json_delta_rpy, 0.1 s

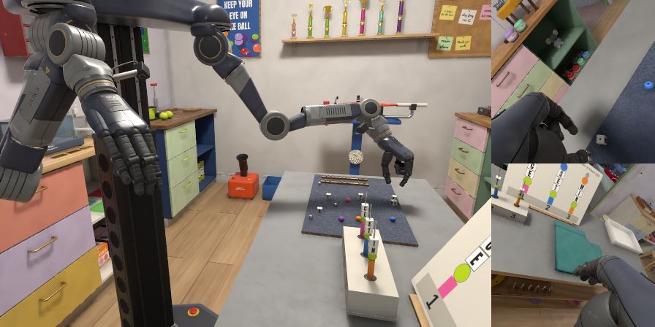R 355 -239 250, 0 0 -100, 100 0 0, 96, tips 15 -12 123, 21 106 124, 4 106 125, -13 107 122, -28 104 102. L 561 514 80, 0 0 -100, -100 0 0, 12, tips 15 -28 124, 15 -66 126, 6 -44 75, -10 -40 66, -22 -39 59. Base. Camera 826 -493 412, -64 72 -28, 75 66 -2

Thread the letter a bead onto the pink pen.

{"left": {"position": {"x": -1.7, "y": 6.2, "z": -9.4}, "rotation": {"roll": 0.1, "pitch": 0.2, "yaw": -1.1}}}
